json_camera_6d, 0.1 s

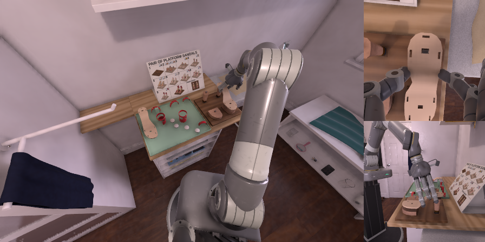R 311 -233 923, -13 29 95, 89 -38 24, 48, tips 0 -37 175, 30 108 170, 0 35 177, -30 97 176. Camera 757, 0 -57 -82
{"arm": {"position": [0.311, -0.233, 0.923], "rotation": [-0.433, -0.878, 0.204, 0.891, -0.384, 0.242], "gripper": 0.048, "thumb": [0.000, -0.037, 0.175], "index": [0.030, 0.108, 0.170], "middle": [0.000, 0.035, 0.177], "ring": [-0.030, 0.097, 0.176]}}

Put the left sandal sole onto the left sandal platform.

{"arm": {"position": [0.312, -0.233, 0.923], "rotation": [-0.433, -0.879, 0.200, 0.892, -0.385, 0.238], "gripper": 0.033, "thumb": [0.000, -0.010, 0.167], "index": [0.030, 0.108, 0.170], "middle": [0.000, -0.005, 0.162], "ring": [-0.030, 0.096, 0.176]}}
